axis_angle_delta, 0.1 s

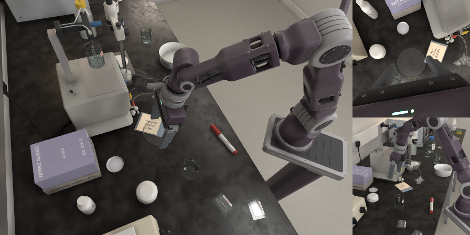R 505 198 151, 17 13 -98, 61 -79 0, 89. Camera 370 513 738, 15 -53 -83, -92 -38 8

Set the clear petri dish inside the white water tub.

position: 1.5 -5.4 2.2; rotation: 0.00 0.01 -1.00 5.9; gripper: 8.5
